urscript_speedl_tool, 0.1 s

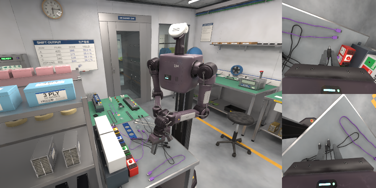R 201 703 841, 19 98 -9, -20 -5 -98, 26. L 70 667 681, -22 96 -15, -76 -27 -59, 12. Base. Camera 790, -1 36 93, 100 2 0

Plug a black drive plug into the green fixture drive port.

speedl(in_tool([0.010, 0.006, 0.040, 0.15, 0.08, -0.11]), a=5) # right
rq_move(195) # right
speedl(in_tool([0.000, 0.000, 0.000, 0.00, 0.00, 0.00]), a=5) # left
rq_move(255) # left
set_base([0.000, 0.000, 0.00])
